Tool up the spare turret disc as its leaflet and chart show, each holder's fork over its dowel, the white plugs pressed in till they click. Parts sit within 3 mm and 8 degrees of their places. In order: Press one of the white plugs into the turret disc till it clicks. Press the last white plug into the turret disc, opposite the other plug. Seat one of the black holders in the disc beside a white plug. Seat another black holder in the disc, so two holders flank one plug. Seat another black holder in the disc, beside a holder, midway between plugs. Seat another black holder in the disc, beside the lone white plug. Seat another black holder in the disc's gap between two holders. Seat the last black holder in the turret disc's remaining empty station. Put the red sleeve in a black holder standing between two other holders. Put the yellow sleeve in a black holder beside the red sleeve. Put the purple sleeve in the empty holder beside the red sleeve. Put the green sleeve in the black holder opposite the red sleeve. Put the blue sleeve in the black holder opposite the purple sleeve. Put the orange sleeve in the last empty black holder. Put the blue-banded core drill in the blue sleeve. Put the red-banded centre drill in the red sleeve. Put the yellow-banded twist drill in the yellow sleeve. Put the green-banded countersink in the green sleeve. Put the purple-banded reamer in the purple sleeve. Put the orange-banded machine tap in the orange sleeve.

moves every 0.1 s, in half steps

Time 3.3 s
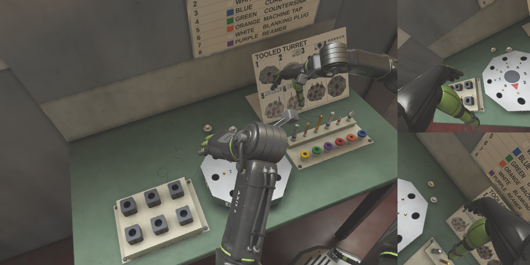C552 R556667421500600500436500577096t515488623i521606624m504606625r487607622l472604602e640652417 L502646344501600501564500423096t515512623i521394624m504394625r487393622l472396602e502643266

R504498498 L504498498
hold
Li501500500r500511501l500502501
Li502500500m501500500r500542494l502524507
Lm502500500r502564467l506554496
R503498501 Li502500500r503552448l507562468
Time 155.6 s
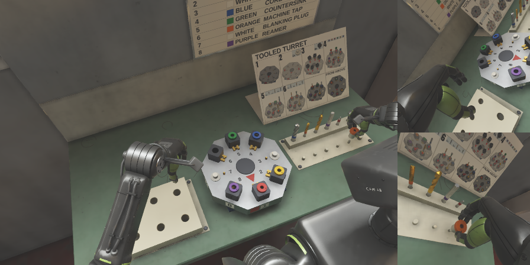C552 R621707413500600500490500600025t515526624i524565625m506565626r490540559l479540553e693651354 L467662352500600501483501401058t515490625i524417626m506417625r490460566l479460559e442645262

R444440493500490500500r500501498l500501499
R422448490500486500500e463486563 Le500502500
R409458485500480500500e452482571
R402468484500476500500t500511498r499501499l500501499e443480573
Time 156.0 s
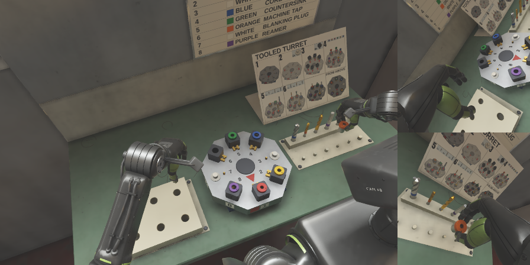C552 R605696411500600501479499598025t515526624i524565625m506565626r490541557l479541552e685649366 L467662352500600500483500401058t515490625i524417626m506417625r490460566l479460559e442645263

R399476483500474500500e435484574 Le503496496
R398480484500474500500
R397484482498472501500m500494498r500502499
R399488483500472500500
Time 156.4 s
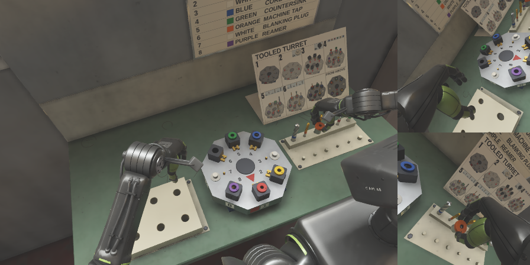C552 R582692407501600500460501592025t515525624i524564625m506565626r490542556l478541551e670646382 L466662352500600501483501401058t515490625i524417626m506417625r490460566l479460559e442644262

R399486483501474502500
R399486483501474502500e417484545
R398486484501472502500
R398486484501472502500
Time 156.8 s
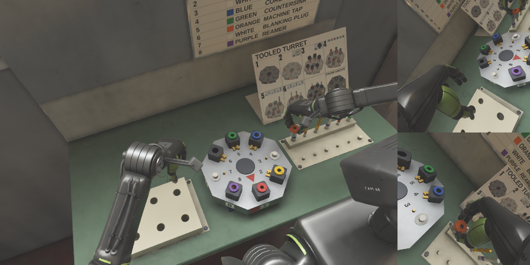C552 R559689404501600500442500581025t515525624i524564625m506565626r490543556l478541551e651643392 L466663352500600500483501401058t515490625i524417626m506417625r490460566l479460559e442645262

R399486483501472502500
R399486483501474502500
R399486483501474502500
R399486483500474500500
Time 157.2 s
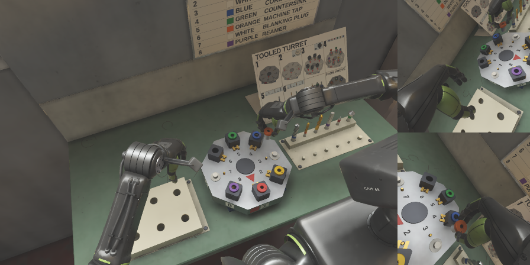C552 R536687400501600500426500568025t515525624i524564625m506565626r490543556l478541551e630642397 L466663352500600500483501401058t515490625i524417626m506417625r490460566l479460559e442645262

R400486485501472502500
R402486484501472502500
R402486484501476502500
R402488484501478502500
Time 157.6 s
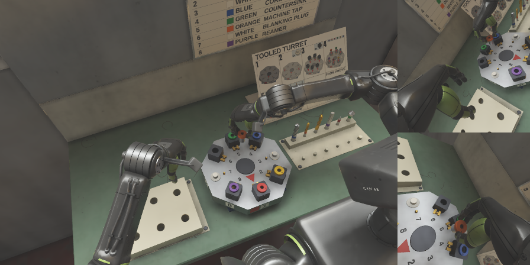C552 R513684397501600500414501551025t515525624i524564625m506565626r490543556l478541551e610641397 L466663352500600500483501401058t515490625i524417626m506417625r490460566l479460559e442645262

R406496484499482503500
R416504486501488502500
R440518490501494502500
R467528496501498502500
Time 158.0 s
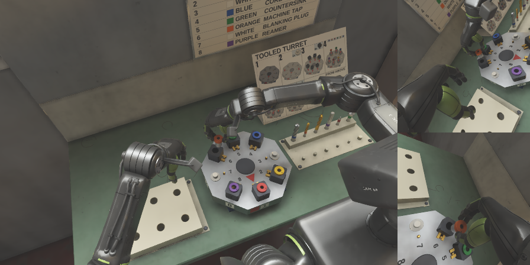C552 R494686393501600500409501542025t515525624i524564625m506565626r490543556l478541551e593643393 L466663352501600501483501401058t515490625i524417626m506417625r490460566l479460559e442645262

R488526499
R502516499
R506508499
hold
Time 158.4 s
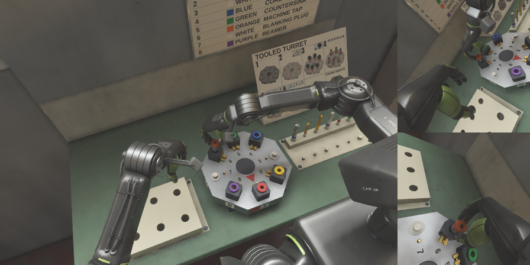C552 R492691393500600500409500542025t515525624i524564625m506565626r490543556l478541551e592645393 L466662352500600501483501401058t515490625i524417626m506417625r490460566l479460559e442645262

R502498499
hold
hold
R502500499
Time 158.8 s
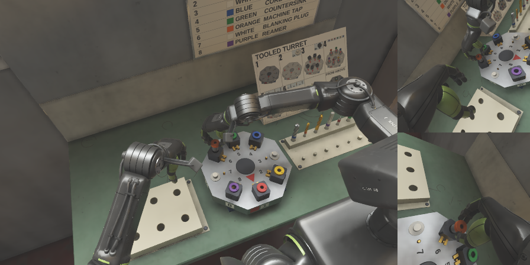C552 R492691394500600500409500542025t515525624i524564625m506565626r490543556l478541551e592645393 L466663352501600501483501401058t515490625i524417626m506417625r490460566l479460559e442645262

R502504499
R502512499
R504518498t501513497i499495499
R504522498
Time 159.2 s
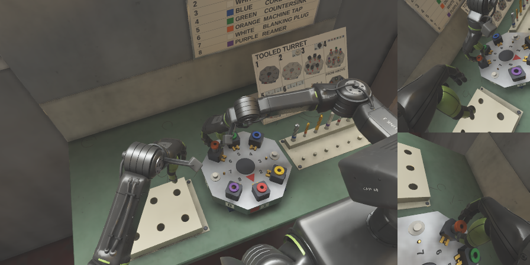C552 R492694394500600500409500542025t515525624i524564625m506565626r490543556l478541551e591647393 L466663352501600501483501401058t515490625i524417626m506417625r490460566l479460559e442645262

R504524498
R504522498
R504516498
R504508498
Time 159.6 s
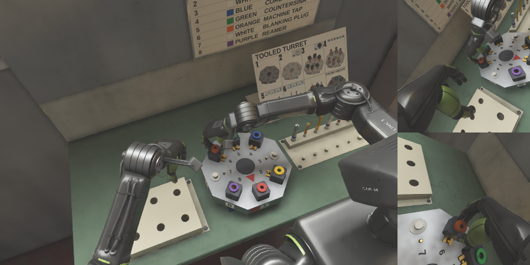C552 R492699394500600500409500542025t515525624i524565625m506565626r490543556l478541551e591650393 L466663352501600501483501401058t515490625i524417626m506417625r490460566l479460559e442645262

R504504498
hold
hold
Rt501509498i499496499m500495498
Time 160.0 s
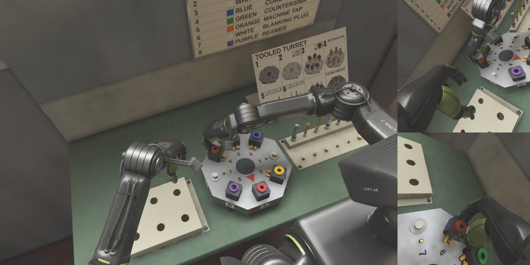C552 R492700394500600500409500542025t515525624i524565625m506565626r490543556l478541551e592650393 L466662352501600501483501401058t515490625i524417626m506417625r490460566l479460559e442645262

Rt500503500i500499500m500498500
Rt500499500i500501500m500501500
R502496499t500497500i500503500m500503500
R502486499t500495500i500505500m500506500
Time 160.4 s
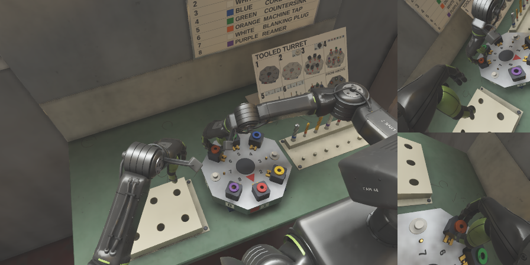C552 R492700394500600500409500542028t515523625i524566626m506567626r490543556l478541551e591650393 L466663352501600501483501401058t515490625i524417626m506417625r490460566l479460559e442645262

R504476498t500491500i500511500m500511500r500498504l500499501
R512466501t500495500i500508500m500508500r500499503l500498505
R522460505t500498500r500498507l500499504
R546466509501504502500m500500499r500500504l500499503
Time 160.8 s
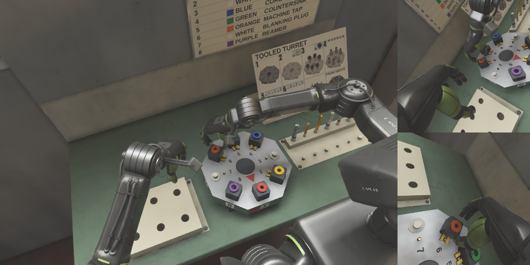C552 R494694394500600500409500542044t515517625i524576626m506576626r490542560l478540555e594647393 L466663352501600501483501401058t515490625i524417626m506417625r490460566l479460559e442645262

R572478517501510502500t500501500r500500504l501500502
R591486524501516502500r500500502
R600490526501520502500r500500502l501500502
R602492525501522502500r500500502l500500502
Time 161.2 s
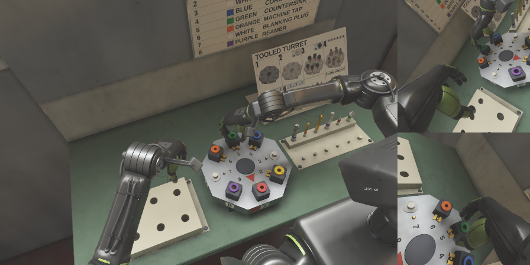C552 R512690399498600501415498552043t515518625i524576626m506575625r490541564l479540557e611644398 L466662352501600501483501401058t515490625i524417626m506417625r490460566l479460559e442645262

R602492525502522504500r500500502
R602492525502522504500r500499501l500500502
R602494525503522501500r500499501
R603494527503522501500
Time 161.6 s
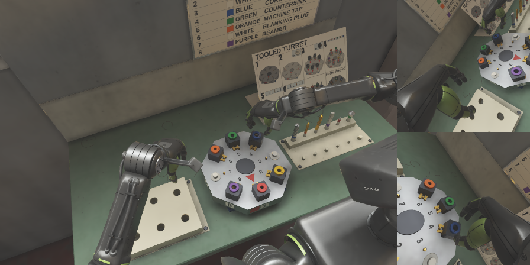C552 R534689406496600504425494566043t515518625i524576626m506575625r490541566l479539559e632644397 L466662352501600501483501401058t515490625i524417626m506417625r490460566l479460559e442645262

R603492527501522502500
R602494525501522502500
R600498524503522501500
R591506524503518501500
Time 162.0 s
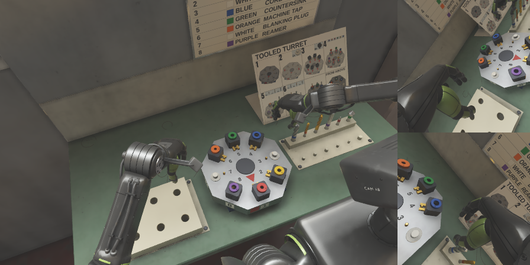C552 R556688412495600506437492578043t515518625i524576626m506575625r490540566l479539559e652645392 L466662352501600501483501401058t515490625i524417626m506417625r490460566l479460559e442645262

R577518519502512499500
R552534513500506500500
R527546505500502500500
R512550501e509516496
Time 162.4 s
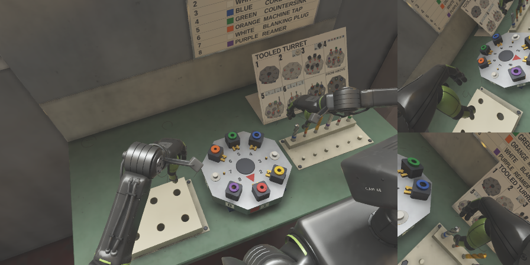C552 R568695415495600507442491581043t515518625i524576626m506575625r490540566l479539559e663649387 L467662352501600501483501401058t515490625i524417626m506417625r490460566l479460559e442645262

R504546498
R501534497
R501522497
R502508499
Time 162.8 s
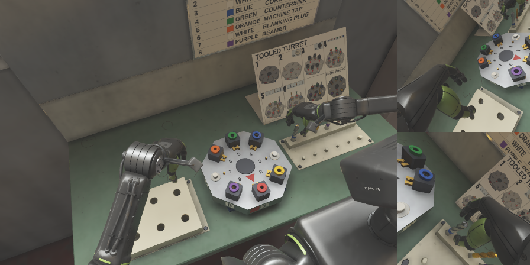C552 R569704415495600507442491581043t515518625i524576626m506575625r490540566l479539559e663652387 L466663352501600500483501401058t515490625i524417626m506417625r490460566l479460559e442645262

hold
hold
Rt500506500i500494500m500496501
hold
Rt500506500i500494500m500495500
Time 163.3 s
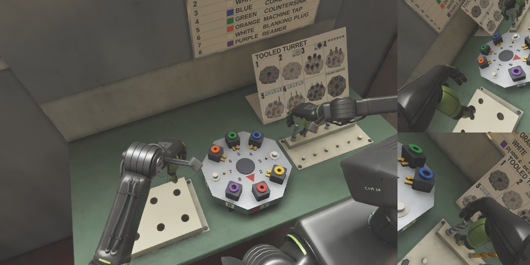C552 R569704416495600507442491581035t515522625i524571626m506573626r490540566l479539559e663652387 L466662352501600501483501401058t515490625i524417626m506417625r490460566l479460559e442645262

Rt500505500i500494500m500494500
Rt500505500i500494500m500494500
Rt500505500i500494500m500495500
Rt500505500i500494500m500494500
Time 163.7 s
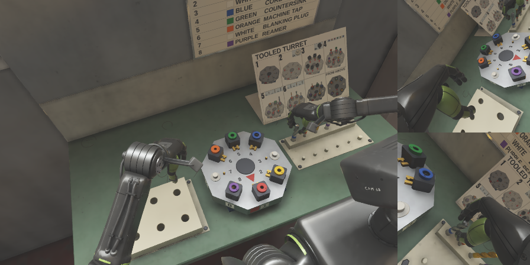C552 R569704416495600507442491581023t515527625i524564626m506566626r490540566l479539559e663652387 L466662352501600501483501401058t515490625i524417626m506417625r490460566l479460559e442645262

Rt500505500i500494500m500494500
Rt500505500i500494500m500494500
Rt500506500i500494500m500494500
Rt500506500i500494500m500494500
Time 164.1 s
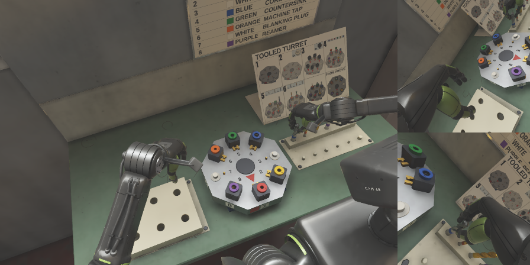C552 R569704416495600507442491581011t515533625i524558626m506559626r490540566l479539559e663652387 L466662352501600501483501401058t515490625i524417626m506417625r490460566l479460559e442645262

Rt500501499i500498499m500494499
Rt500505498i499497498m500498498
Rt501510497i499495498m500497498r500500498l500500498
R502494499t501511497i499496499m500499498r500500497
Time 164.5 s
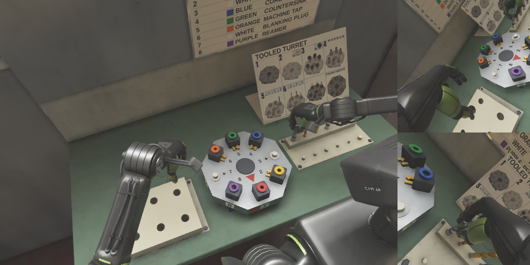C552 R569704416495600507442491581009t515533625i524556625m506557625r490540566l479539559e663652387 L466662352501600501483501401058t515490625i524417626m506417625r490460566l479460559e442645262

R501482497m500497499l501500497
R501460497m500496498r500500497
R502440499i499495498r500500497l501501498
R492428497l500500498
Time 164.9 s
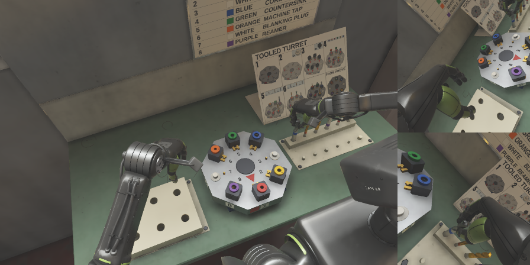C552 R569697415495600507442491581008t515534625i524556626m506558626r490540562l479540556e663649387 L466662352501600500483501401058t515490625i524417626m506417625r490460566l479460559e442645262

R474424492r500500497l500500498
R450428488l500500498
R427434485
R412438482500502500500r500501498l500501498e411456532
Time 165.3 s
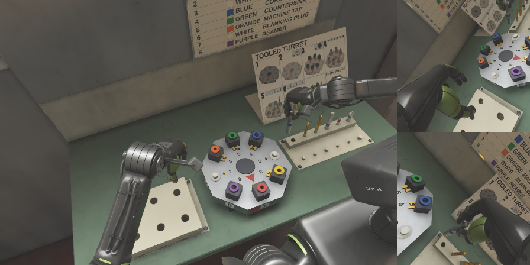C552 R558682413495600507442491581008t515534625i525556625m506558625r490540559l479540554e652642392 L467662352500600501483501401058t515490625i524417626m506417625r490460566l479460559e442645262

R408442479e402454526
R413448479
R418454481r499501499l500501499
R435470484
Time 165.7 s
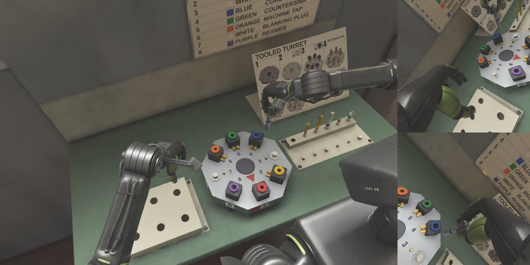C552 R538671409495600507443492581008t515534625i525556625m506558625r490541558l478541552e631633396 L466663352501600500483501401058t515490625i524417626m506417625r490460566l479460559e442645262

R455490488
R474506492
R492514497
R502512499
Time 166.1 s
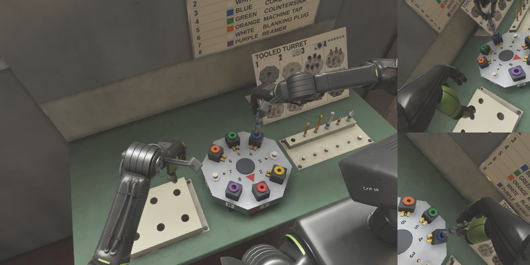C552 R531671407495600507443492582008t515534625i525556625m506558625r490542557l478542552e624633396 L466663352501600501483501401058t515490625i524417626m506417625r490460566l479460559e442645262

hold
hold
hold
R503500496
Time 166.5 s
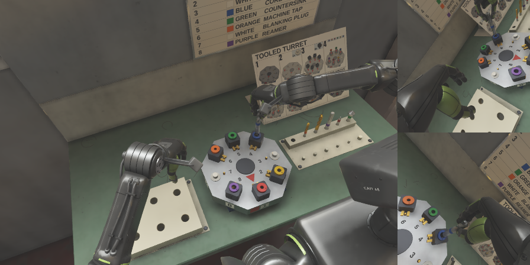C552 R531672407495600507443491582008t515534625i525556625m506558625r490542557l478542552e624633397 L466662352501600501483501401058t515490625i524417626m506417625r490460566l479460559e442645262

R503502496
R504508498
R504512498
R504512498
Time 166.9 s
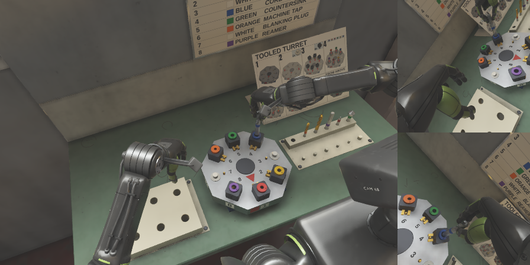C552 R531675407495600507443491581008t515534625i525556625m506558625r490542557l478542552e624635397 L466663352501600501483501401058t515490625i524417626m506417625r490460566l479460559e442645262

R504512498
R504510498
R502506499t502509498m500495498r500501499
hold
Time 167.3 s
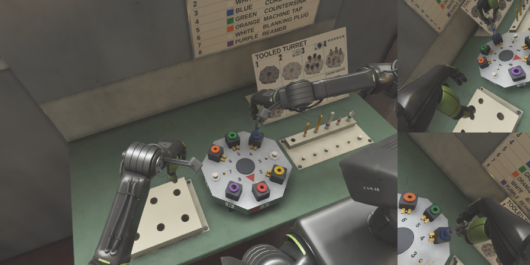C552 R531677407495600507443491582008t515534625i525556625m506558625r490542557l478542552e624636397 L466663352501600501483501401058t515490625i524417626m506417625r490460566l479460559e442645262

R504498498
hold
hold
hold
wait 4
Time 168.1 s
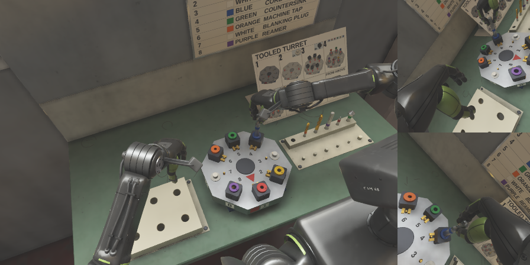C552 R531677407495600507443491582008t516534625i525556626m507557625r490542556l478542552e624636397 L466663352501600501483501401058t515490625i524417626m506417625r490460566l479460559e442645262

R504504498
R504512498
R504520498
R504522498
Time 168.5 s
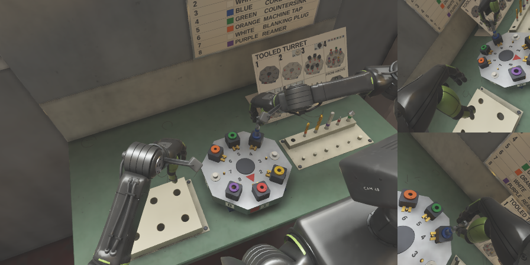C552 R531681407495600507443491581008t516534625i525556626m507557625r490542556l478542552e624638397 L466663352501600501483501401058t515490625i524417626m506417625r490460566l479460559e442645262

R504522498
R504522498
R504516498
R504508498
